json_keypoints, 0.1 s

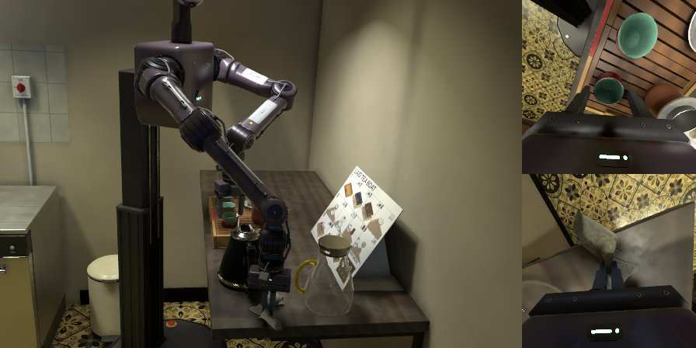R 530 -438 866, 0 0 -100, -99 -17 0, 7. L 262 -26 948, 0 0 -100, 71 71 0, 69. Base. Camera 828 -1590 1640, -27 91 -31, 95 30 6
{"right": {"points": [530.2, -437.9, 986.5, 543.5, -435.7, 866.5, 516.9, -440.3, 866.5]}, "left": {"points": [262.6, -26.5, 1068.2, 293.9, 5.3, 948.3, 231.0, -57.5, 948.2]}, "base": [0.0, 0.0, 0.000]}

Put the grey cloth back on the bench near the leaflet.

{"right": {"points": [528.8, -437.7, 982.9, 540.3, -435.7, 862.9, 516.2, -439.8, 863.0]}, "left": {"points": [262.8, -27.4, 1078.7, 294.0, 4.7, 958.8, 231.1, -58.2, 958.6]}, "base": [0.1, 0.0, 0.000]}
